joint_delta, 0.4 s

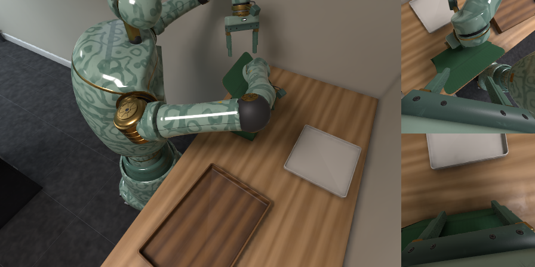R joints 118 20 -114 100 -127 95 89, 551 -115 79, 29 -23 -93, -61 -79 0, 103. L joints 113 33 -71 103 -102 105 -45, 471 49 275, 1 -43 -90, -100 -4 0, 82. Torso joints 236. Base. Camera 237 -678 794, 5 59 -81, 99 -13 -4

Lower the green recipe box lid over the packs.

R501498498502496500503500 L490470507548514490505508 B500500500
